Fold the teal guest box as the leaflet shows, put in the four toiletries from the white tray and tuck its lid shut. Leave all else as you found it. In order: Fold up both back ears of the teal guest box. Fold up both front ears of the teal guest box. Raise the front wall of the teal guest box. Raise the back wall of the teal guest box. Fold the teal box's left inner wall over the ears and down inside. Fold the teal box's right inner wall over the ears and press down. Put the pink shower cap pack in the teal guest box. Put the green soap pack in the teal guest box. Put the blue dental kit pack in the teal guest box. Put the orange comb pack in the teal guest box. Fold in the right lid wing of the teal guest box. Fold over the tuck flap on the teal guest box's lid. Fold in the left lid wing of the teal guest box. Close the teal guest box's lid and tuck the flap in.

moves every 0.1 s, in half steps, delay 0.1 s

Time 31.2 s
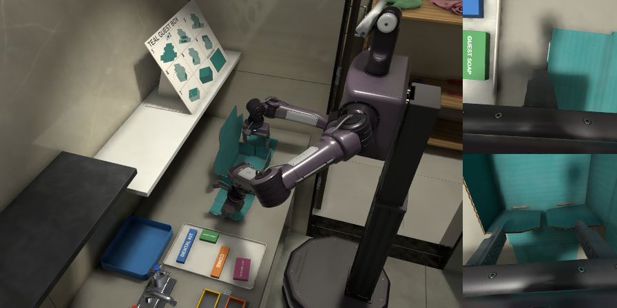C542 R523805597503600507406500534092e607764580 L484818503463593505531507595000e524710438

L510458529515506495500
R507522497 L513460535518508494500
L515468544518508494500
L518480549518508494500e498490498
L521494554518508494500
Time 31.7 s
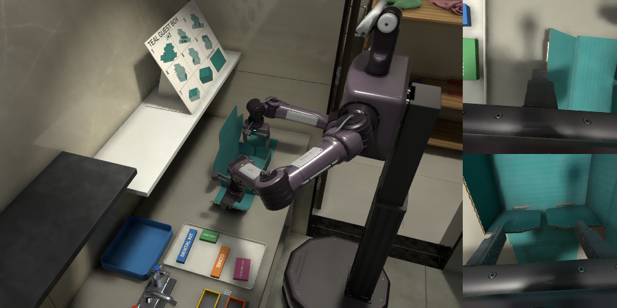C542 R523805596503600507406501534092e607764580 L487808511468592521537492593000e526706434

L521506554513506495500
L520510549507504497500
L517518543
L511538525
L504548509
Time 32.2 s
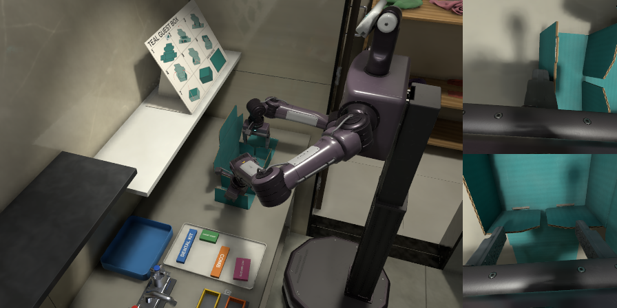C542 R523805596503600507406500534092e607764580 L491813522471592527540486591000e523710440

L505516505496498501500
L507474514491496504500
L511452527487494505500e478484534
L515450536485494505500
L519452547489496506500
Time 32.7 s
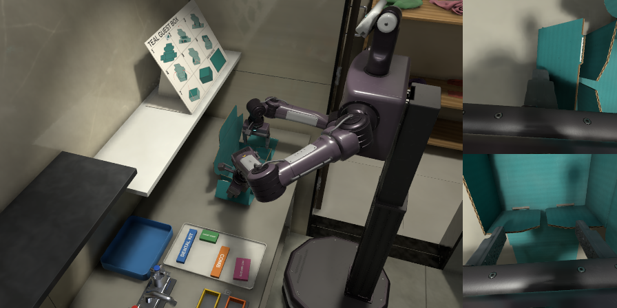C542 R523805596503600507406500534092e607764580 L493809527467593517536496593000e520710447

L520456551491496504500
L513472534
hold
L500498502
hold
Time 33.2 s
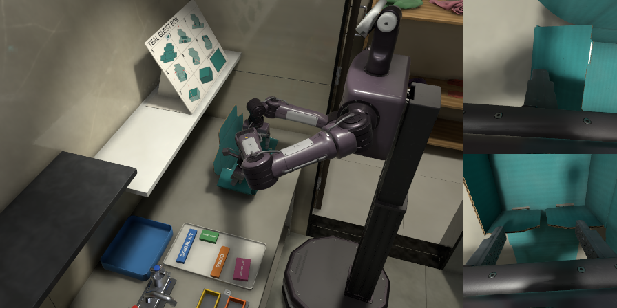C542 R523805596503600507406500534092e607764580 L495803533465593513534500594000e517710455

hold
hold
R507522497500500502491 L504494511500500500540
L506490520500500500540
L508492522500500500540
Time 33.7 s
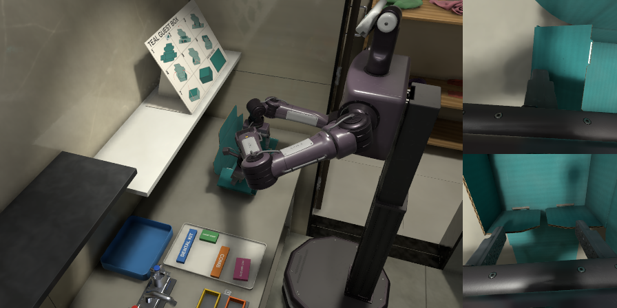C542 R523805596503600507406500534090e607764580 L496802535465593513535500594000e516710456

R506522499 L508496522500500500540
L508498520500500500540
L508498520502500500540
L506500518502500500527
L505500515502500500500
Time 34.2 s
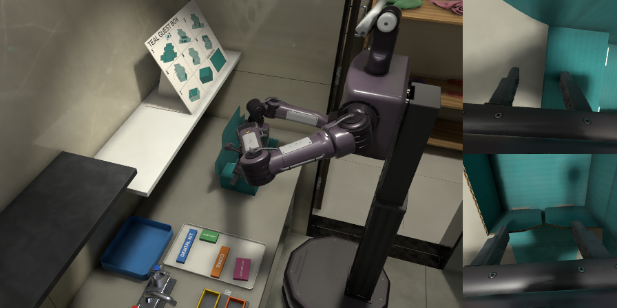C542 R523806596503600507406500534083e607764580 L497801540465593514535499594066e516711460

L505502513504502499500
L505506513504502499500
L505510513504502499500
L505514513507504497500e500502498
L508516518507504497500
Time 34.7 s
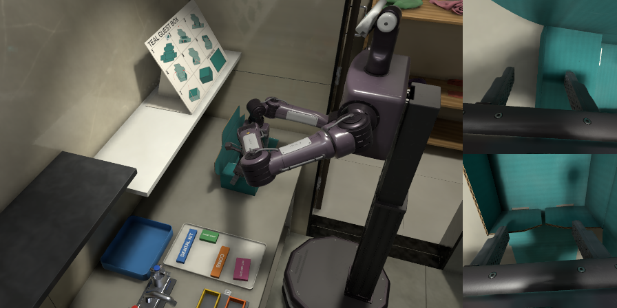C542 R523806596503600507406500534083e607764580 L498803543467593519537494593066e516711460

L511512525504502499500
L514508532
L512506531
L508514520496498501500
L505522507493496503500
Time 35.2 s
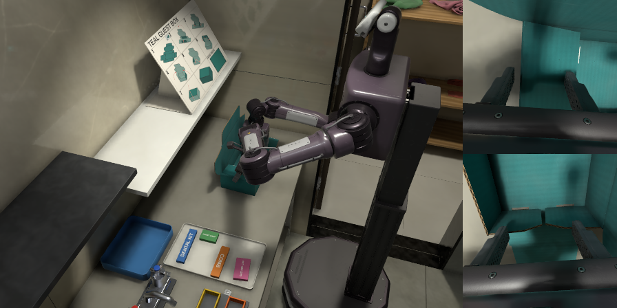C542 R523806596503600507406500534083e607764580 L501806550468593520537493593066e516714466

L502528498491496504500
L500530492489496504500
L497530485e501506513
L492528478
L489526473
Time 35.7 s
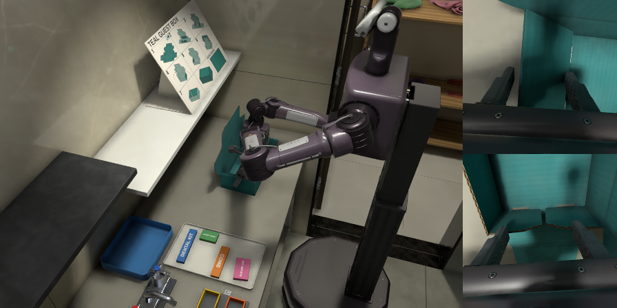C542 R523806596503600507406500534083e607764580 L500814547465593514535499594066e516717469

L491522474
L495512485
hold
hold
hold
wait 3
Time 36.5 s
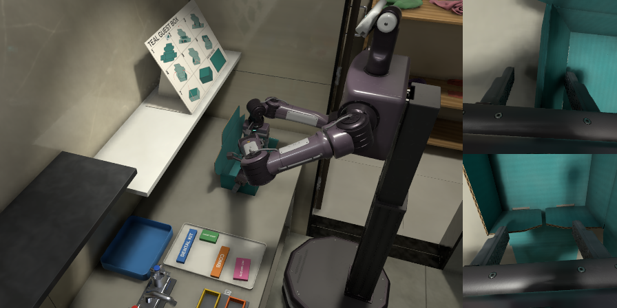C542 R523806596503600507406501534083e607764580 L499817543465593514535499594066e517718466

hold
L502500500498500500460
L502500500498500500460
L502500500500500500460
hold
L500500498498500502460
